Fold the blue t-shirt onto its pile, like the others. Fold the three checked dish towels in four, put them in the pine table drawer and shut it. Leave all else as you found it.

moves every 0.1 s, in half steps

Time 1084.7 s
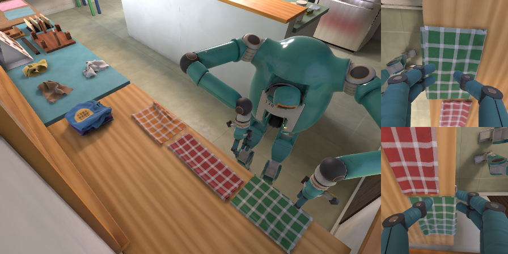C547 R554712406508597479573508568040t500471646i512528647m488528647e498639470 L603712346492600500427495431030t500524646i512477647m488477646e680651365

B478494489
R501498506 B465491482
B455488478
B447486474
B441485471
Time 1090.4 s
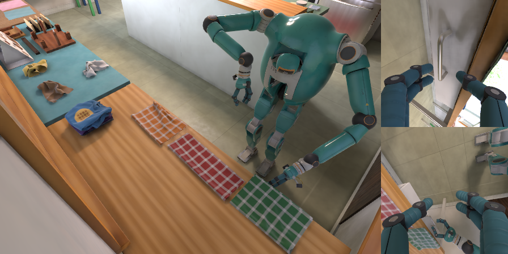C547 R566711488502597477587510549040t500471646i512528647m488528647e527638563 L597762389417546468464413466039t500529646i512472647m488473647e702696437

L490508497500502500500
L492506497t500499500i500501500
L492506495
L492506497502500499500
L492506497
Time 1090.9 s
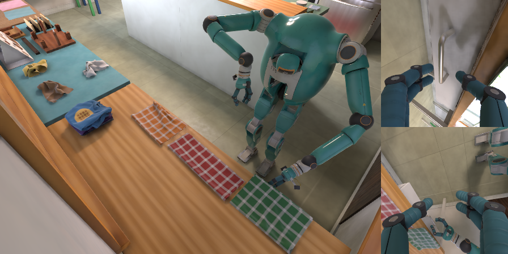C547 R566711488502597477587510549040t500471646i512528647m488528647e527638563 L595764388417546469464413466038t500528646i512473647m488473647e697695436

L490506495
L490508497t500499500m500501500e480492493
L492508497e482492492
L492506495500502500500e483496496
L491508499e482498498
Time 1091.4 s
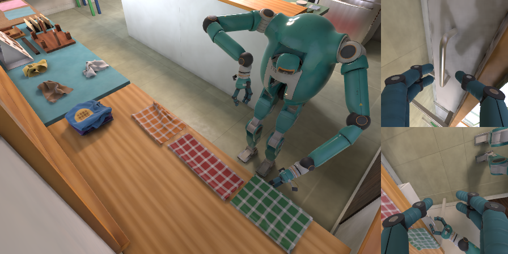C547 R566711488502597477587510549040t500471646i512528647m488528647e527638563 L592766387417546470464413466037t500527646i512473647m488473647e693694434

L490504495
L492506497i500501500m500501500
L492508497502500499500
L490506497
L490506497
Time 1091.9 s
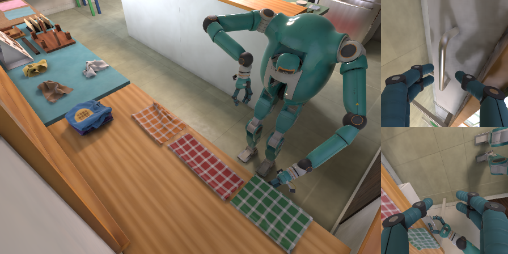C547 R566711488502597477587510549040t500471646i512528647m488528647e527638563 L590768386416547471464413466036t500527646i512474647m488474647e688694434

L492508497
L492506495t500499500i500501500m500501500
L492508497500502500500
L490506497
L490506497
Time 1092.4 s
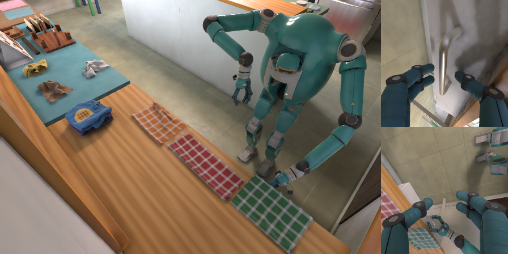C547 R566711488502597477587510549040t500471646i512528647m488528647e527638563 L587770385416546472464413466034t500526646i512475647m488475647e682694434

L492508497
L492506497503500501500
L492502497
L500500500500500500500
Lt500503501
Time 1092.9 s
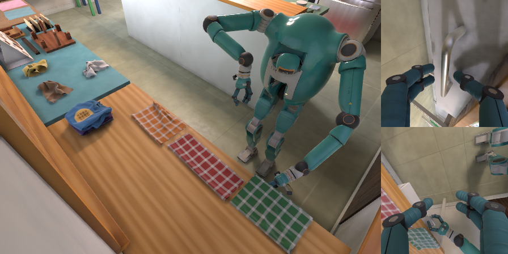C547 R566711488502597477587510549040t500471646i512528647m488528647e527638563 L587771385416546472464413466032t500525645i512475647m488475647e680694435

Lt500503501
L499500498
Lt500504501
hold
Lt500500501i500504499m500502500
L497492497t500495499i500505499m500504499
